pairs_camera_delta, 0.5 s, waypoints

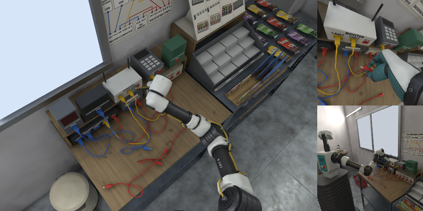R -33 -30 1123, -5 65 76, -17 -76 63, 2, tips 16 34 124, 17 57 125, 7 45 63, -10 43 56, -22 42 51. Base. Camera 1967, 5 -50 -86

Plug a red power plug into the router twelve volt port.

position x=-16 y=-15 z=+11 rotation rx=+7.7 ry=+5.0 rz=+20.3 grip=-1 thumb thumb_x=+1 thumb_y=+12 thumb_z=-4 index index_x=+1 index_y=-11 index_z=-4 middle middle_x=+0 middle_y=+0 middle_z=+0 ring ring_x=+0 ring_y=+0 ring_z=+0 little little_x=+1 little_y=-2 little_z=+2 | base forward=+0 left=+0 turn_left=+0.0
